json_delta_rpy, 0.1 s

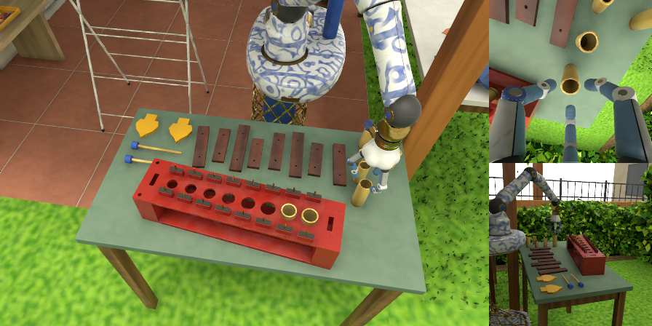R 505 273 131, -1 0 -100, 21 98 0, 51, tips 0 -33 146, 29 16 146, -29 17 147. Base. Camera 1091 16 901, -60 -9 -79, -15 99 0

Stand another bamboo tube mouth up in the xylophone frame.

{"arm": {"position": {"x": 0.1, "y": 0.1, "z": -1.6}, "grip": 0.35, "thumb": {"thumb_x": 0.0, "thumb_y": 2.1, "thumb_z": 0.5}, "index": {"index_x": -1.2, "index_y": -0.8, "index_z": 0.5}, "middle": {"middle_x": 1.5, "middle_y": -1.0, "middle_z": 0.0}}}
